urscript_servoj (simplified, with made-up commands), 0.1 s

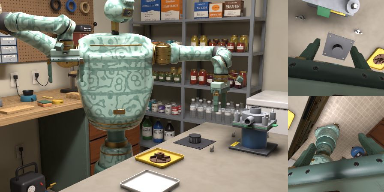R joints 145 54 -123 124 -93 100 -151, 362 -242 332, 0 0 -100, 0 -100 0, 110. L joints 86 89 -86 119 -125 104 39, 350 439 180, 0 1 -100, 67 -74 -1, 78. Torso joints 375. Base. Camera 1687 -214 493, -96 21 -18, 22 98 0
right: servoj([2.5305, 0.9396, -2.1441, 2.1656, -1.6228, 1.7536, -2.6300])
right: rq_move(0)
left: servoj([1.4971, 1.5583, -1.4928, 2.0707, -2.1858, 1.8130, 0.6855])
left: rq_move(73)
set_torso([0.375])
set_base([0.000, 0.000, 0.0000])

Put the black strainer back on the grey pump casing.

left: servoj([1.4182, 1.5525, -1.5402, 2.2087, -2.2066, 1.6842, 0.8947])
set_base([0.000, 0.000, -0.0003])
